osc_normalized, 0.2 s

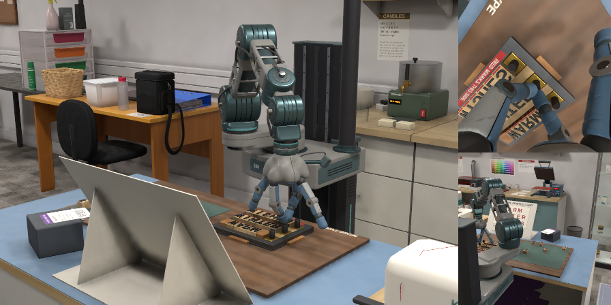R 456 317 72, -1 0 -100, 100 0 -1, 0, tips 0 -7 157, 109 0 150, 0 6 158, -105 0 152. Base. Camera 1594 1189 585, -71 -66 -24, -68 73 -1

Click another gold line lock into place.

[0.009, 0.001, -0.049, 0.000, 0.000, 0.000, 0.99, 0.000, -0.030, 0.019, -0.022, 0.000, 0.013, 0.000, 0.043, 0.026, 0.033, 0.000, 0.019, 0.000, 0.000, 0.000]
